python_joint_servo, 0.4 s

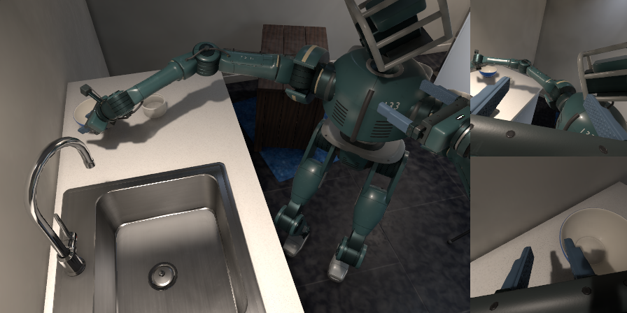R joints 110 63 -122 50 -123 65 64, 520 -756 1016, 17 -76 -62, -93 -33 15, 46. L joints 85 29 -24 88 -35 83 -23, 342 91 1368, -44 -90 -7, -90 44 3, 110. Torso joints 347. Camera 986 100 1835, -55 -35 -76, -53 85 0
right.servo_j([1.920, 1.091, -2.133, 0.871, -2.151, 1.134, 1.118])
right.gripper.move(0.046)
left.servo_j([1.490, 0.503, -0.423, 1.540, -0.610, 1.453, -0.407])
left.gripper.move(0.110)
torso.move(0.347)

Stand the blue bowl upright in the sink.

right.servo_j([1.882, 1.069, -2.125, 0.766, -2.138, 1.106, 1.105])
